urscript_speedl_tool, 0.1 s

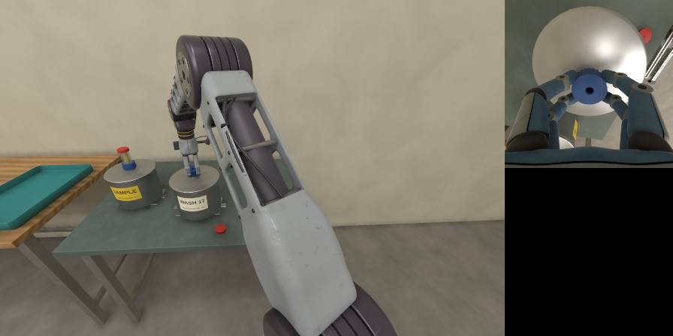R -250 408 661, 0 100 1, 32 1 -95, 32, tips 19 -23 146, 18 25 146, -18 24 146, -18 -22 146. Base. Head -42 31. Camera 613, 0 52 86, 100 0 0

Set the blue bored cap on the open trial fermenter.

speedl(in_tool([0.000, 0.000, 0.000, 0.00, 0.00, 0.00]), a=5)
rq_move(221)
set_thumb([0.000, 0.000, 0.000])
set_index([0.000, 0.000, 0.000])
set_middle([0.000, 0.000, 0.000])
set_ring([0.005, 0.000, 0.010])
set_base([0.000, 0.000, 0.00])
set_head([0.00, 0.00])
